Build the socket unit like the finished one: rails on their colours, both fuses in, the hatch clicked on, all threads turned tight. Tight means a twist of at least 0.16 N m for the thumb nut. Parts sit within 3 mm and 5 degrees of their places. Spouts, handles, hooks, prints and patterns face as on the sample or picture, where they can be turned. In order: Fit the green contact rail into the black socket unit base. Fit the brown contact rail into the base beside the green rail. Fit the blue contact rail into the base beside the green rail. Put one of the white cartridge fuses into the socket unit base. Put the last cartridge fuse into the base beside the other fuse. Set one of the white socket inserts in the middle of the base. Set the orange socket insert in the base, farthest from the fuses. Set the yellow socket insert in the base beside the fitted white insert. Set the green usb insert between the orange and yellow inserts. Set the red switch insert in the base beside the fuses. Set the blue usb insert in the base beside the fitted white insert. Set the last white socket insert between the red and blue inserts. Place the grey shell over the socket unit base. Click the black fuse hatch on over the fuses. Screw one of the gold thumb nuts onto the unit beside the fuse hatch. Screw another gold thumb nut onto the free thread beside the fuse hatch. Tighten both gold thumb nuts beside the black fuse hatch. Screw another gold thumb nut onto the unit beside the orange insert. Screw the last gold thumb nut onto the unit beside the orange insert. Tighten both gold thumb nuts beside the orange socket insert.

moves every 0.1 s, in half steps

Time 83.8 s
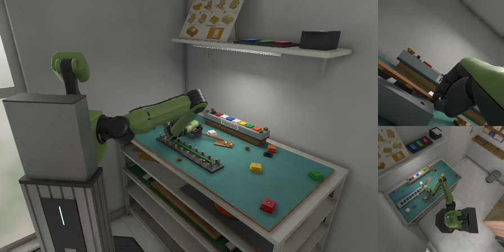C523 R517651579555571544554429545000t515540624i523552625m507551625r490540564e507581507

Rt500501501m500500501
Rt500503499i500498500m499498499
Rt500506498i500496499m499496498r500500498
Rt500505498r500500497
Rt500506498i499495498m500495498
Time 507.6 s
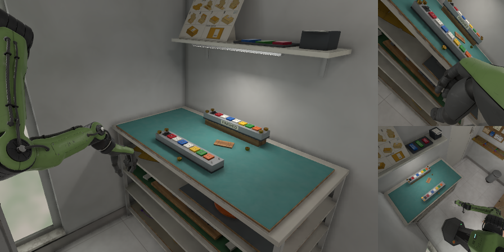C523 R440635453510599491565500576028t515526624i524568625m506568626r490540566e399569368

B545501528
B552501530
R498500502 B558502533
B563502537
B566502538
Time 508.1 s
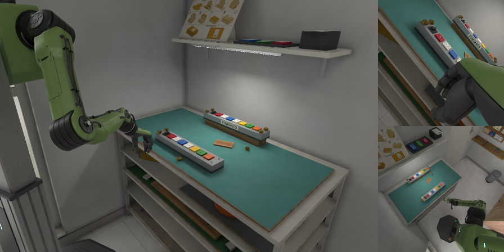C523 R451635494511599492555500584028t515526624i524568625m506568626r490540566e420569402

B568503539
B568503540
B567503538
B563502535
B559502533
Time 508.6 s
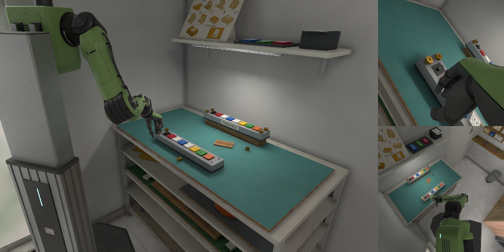C523 R458635543512599494542501591028t515526624i524568625m506568626r490540566e441569448

B554502531
B548502528
B541501522
B532501517
B522501513
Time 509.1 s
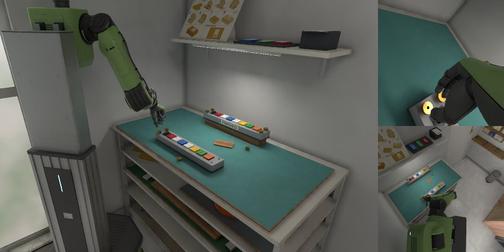C523 R458636575513599495533501594028t515526624i524568625m506568626r490540566e451569480

R499498494 B512501507
hold
hold
hold
hold
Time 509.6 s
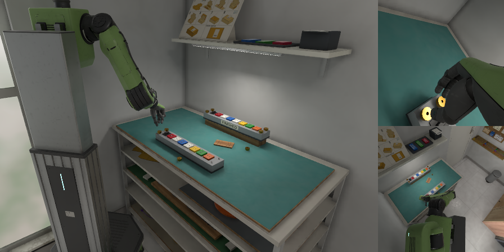C523 R458635576513599495533500595028t515526624i524568625m506568626r490540566e452569484

hold
R499506494500496500500 B500500500
R499514486
R503530483500498502500
R504540489498502502500
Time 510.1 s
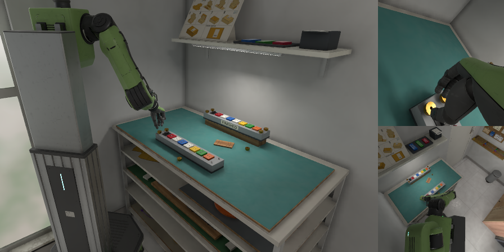C523 R458640573512599495531501595028t515526624i524568625m506568626r490540566e451568483

R503530495
hold
hold
hold
hold
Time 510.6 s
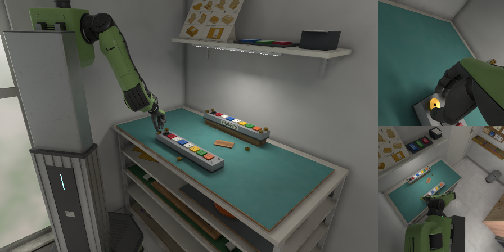C523 R458643573512599494532502595028t515526624i524568625m506568626r490540566e449570483

hold
R502506498
R501514496
R501516494500498500500
R500514498
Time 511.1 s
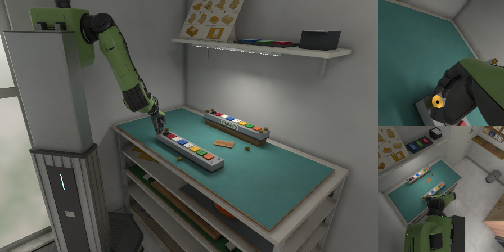C523 R459645572512599495531502595028t515526624i524568625m506568626r490540566e448570483

R500512500
R500508502
hold
R500502500
hold
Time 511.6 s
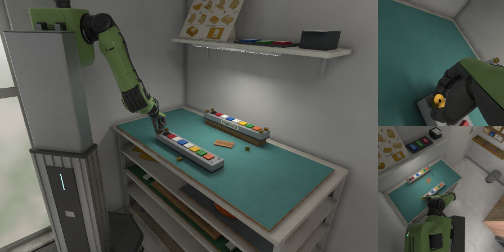C523 R459647572512599494531502595028t515526624i524568625m506568626r490540566e447571483

hold
Rt500505500i500496500m500495500
Ri500495500m500494500
Rt500505500i500495500m500494500
Rt500500499i500495500m500494500
Rt500501499i500499500m500498499
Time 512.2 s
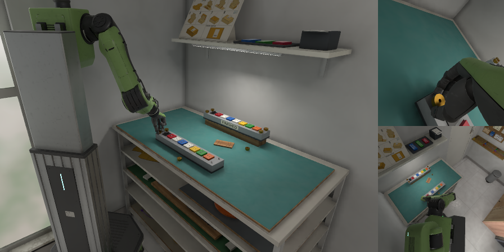C523 R459647572512599495531502595020t515528625i524563626m506563626r490540566e447571483

Rt501515496i499494498m500493496r500500499
Rt503530489i498488495m499487493r500500497
Rt504539483i497483493m499482491
Rt504537483r500500497
Ri497483493r500500497
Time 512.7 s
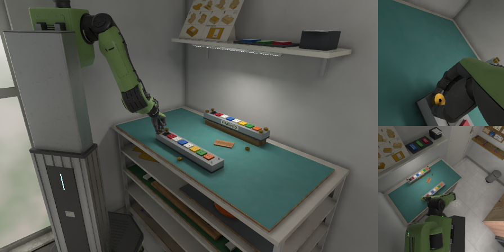C523 R459647572512599494531502595016t515531624i524562625m506562625r490540563e447571483

hold
Rr500500497
hold
R500498500500502500500r500501497
R500498500503512508500
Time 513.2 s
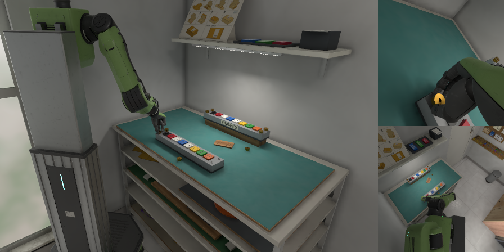C523 R459647572511599494532502595016t515531624i525562625m506562625r490541558e447571483

R502498500509524515500
R504498499511528518500r500501498
R504500499511528518500t503529488i497487495m500485493
R506500497510528519500i497488496
R506500497510528521500t504532486i497487495m499483492r500501499
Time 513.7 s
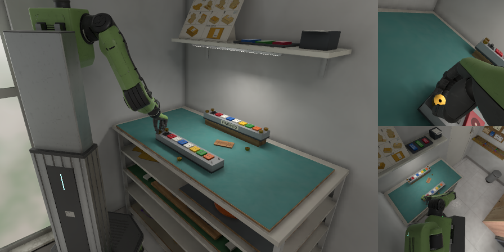C523 R459647572493600504555501583016t514531624i525560625m508563625r490542556e449569482

R506502497512528520500t506535483i496485494m498480490
R505502495512526520500
R505500495510526519500t508536483i497487494
R505502495510524519500t510536483
R505502495506516511500
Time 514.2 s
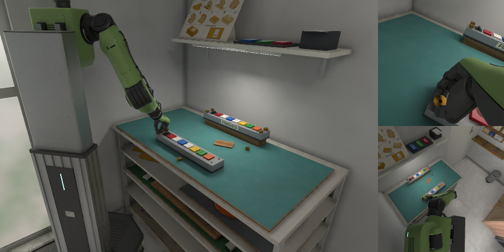C523 R459647573478596517572504569015t510531624i524559624m509563625r490543555e451567481

R503500495501506504500
hold
Rt513536483i497487495m495478490
R500500500500500500500
hold
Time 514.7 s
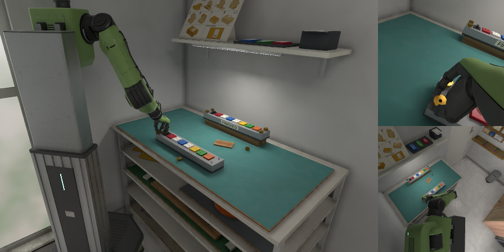C523 R459647572478596518572504569013t512532624i524560625m500558623r490543555e452567481

Rt513536483i497485494m506488495
hold
Rt510531487i497487495m504488495
Rt503514496i498494498m499494498
Rt498500500i499499500m496499500
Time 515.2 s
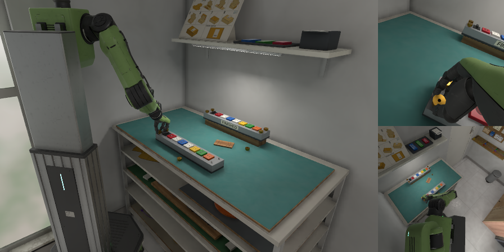C523 R459647572478596518572504569015t513531624i525561625m503560624r490543555e452566480

R498500502t499498500i499501500m497501500
Rt500498500i499503500m498502500
Rt501497499i500504499m498504500
Rt502496500i500506500m500508501r500499504
Rt502497500m503510501r500499505
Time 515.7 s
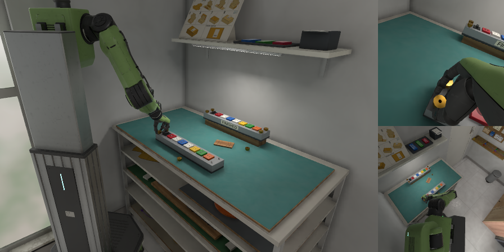C523 R459647573478596518573504569025t513526624i524566625m500564624r490542557e452566481

Rm506511502r500499505
Rt501500500i499501500m506509502r500499505
Rm504508502r500499505
Rm505508502r500499504
Rt501500500m505509502r500499503
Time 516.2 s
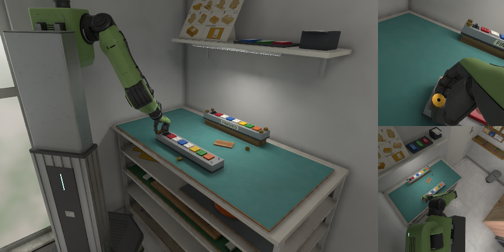C523 R459647572478596517573504568028t514525624i523568625m507567624r490541565e452566481

hold
Rm503510503
Rm503511503
R497496507
R497492507500500500500m503512503
R497492505m502513503
R499494504m501513502
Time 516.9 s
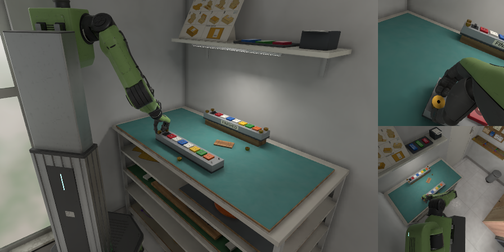C523 R459646573478596518574505567030t515525624i523568625m509571626r490540566e452566481

Rm500509502
Rm499509502
hold
R502492502498498498500m500508501
R507482505495498495500m499507501
R510482510492494489500m498504500
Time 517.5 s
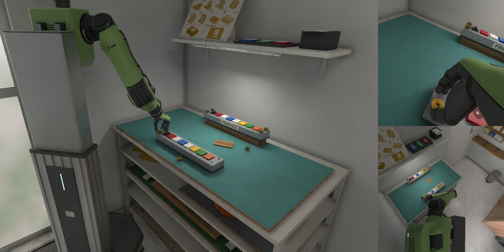C523 R460644573480597516573504568033t515525624i523568625m508577627r490540566e454565481

R513492514489492486500m498500500
R511498514489490484500m499495499
R511500514489488484500m500492498
R511500514489486484500m500492498
R511500514491484485500m500495499
